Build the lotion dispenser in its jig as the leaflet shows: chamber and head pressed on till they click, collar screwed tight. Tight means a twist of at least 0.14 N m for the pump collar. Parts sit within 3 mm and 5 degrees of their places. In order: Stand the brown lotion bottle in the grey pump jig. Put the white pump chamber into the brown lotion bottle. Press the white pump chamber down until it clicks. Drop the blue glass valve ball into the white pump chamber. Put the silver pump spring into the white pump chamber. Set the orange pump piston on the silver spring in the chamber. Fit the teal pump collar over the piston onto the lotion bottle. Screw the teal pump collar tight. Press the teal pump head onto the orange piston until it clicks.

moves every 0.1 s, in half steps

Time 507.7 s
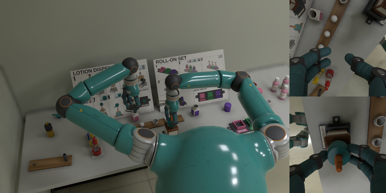C539 R528728487501600501477499597033t500475645i512525646m488525646e601676493 L481710495496600504564506424025t500522646i512480647m488480647e423668450

R500504500500548500500
R500506500500570500500
R500504500500584500500
R500504500498590501500
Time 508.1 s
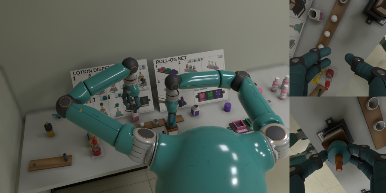C539 R528728487501600501525498597033t500475645i512525646m488525646e601675493 L481710495496600504565506424025t500522646i512480647m488480647e423668450

R500504500498592501500
R500504500501592502500
R500504500501592502500
R500504500500592500500
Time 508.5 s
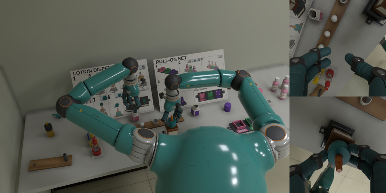C539 R527728487501600501580499560033t500475645i512525646m488525646e601674493 L481710495496600504565506424025t500522646i512480647m488480647e423668450

R501504502500592500500
R500504500501592502500
R500504500499592503500
R500504500499592503500
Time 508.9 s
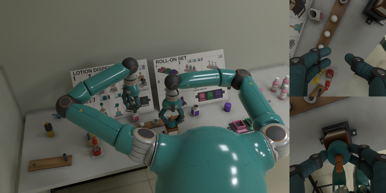C539 R527728488501600501600499496033t500475645i512525646m488525646e601673493 L481710495496600504564506424025t500522646i512480647m488480647e423668450

R500504500501592502500
R500504500500590500500
R500504500499590503500
R500504500501582502500
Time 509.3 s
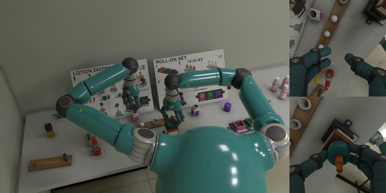C539 R527728488501600501576500435033t500475645i512525646m488525646e601672493 L481710495496600504564506424025t500522646i512480647m488480647e423668450

R500504500501566502500
R500504500501556502500
R500502500501550502500
R500504500500548500500
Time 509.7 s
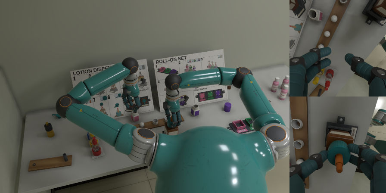C539 R528728488501600501545501411033t500475645i512525646m488525646e602671493 L481710495496600504564506424025t500522646i512480647m488480647e423668450

R500504500500548500500
R500504500501548502500
R500504500501548502500
R500504500501546502500
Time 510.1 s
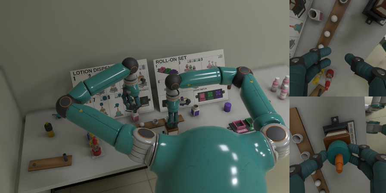C539 R528729488501600501507501400033t500475645i512525646m488525646e602670493 L481710495496600504564506424025t500522646i512480647m488480647e423668450

R500504500501546502500
R500502500500548500500
R500502500500548500500
R500504500501548502500
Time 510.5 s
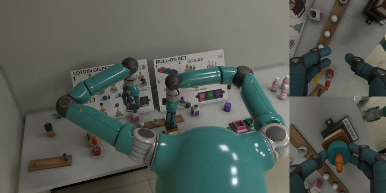C539 R528729488501600501472501404033t500475645i512525646m488525646e602669492 L481710495496600504565506424025t500522646i512480647m488480647e423668450

R500504500501546502500
R500504500500546500500
R500504500502548499500
R500504500502548499500
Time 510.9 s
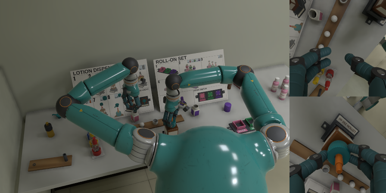C539 R528729488501600501441501419033t500475645i512525646m488525646e602668492 L481710495496600504565506424025t500522646i512480647m488480647e423668450

R499504498500546500500
R499504498500538500500
R500504500500526500500
R500500500500496500500
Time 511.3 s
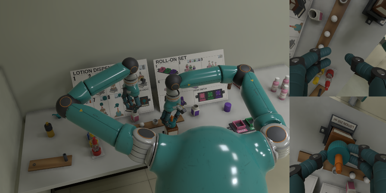C539 R528729488501600501422501437032t500475645i512524646m488525646e602667492 L481710495496600504564506424025t500522646i512480647m488480647e423668450

hold
hold
hold
hold
R500500500500504500500
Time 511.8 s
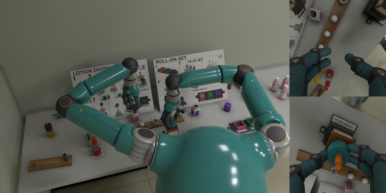C539 R528729488501600501426501433033t500475645i512525646m488525646e602667492 L481710495496600504564506424025t500522646i512480647m488480647e423668450

R500500500500508500500
hold
hold
R500502500500504500500
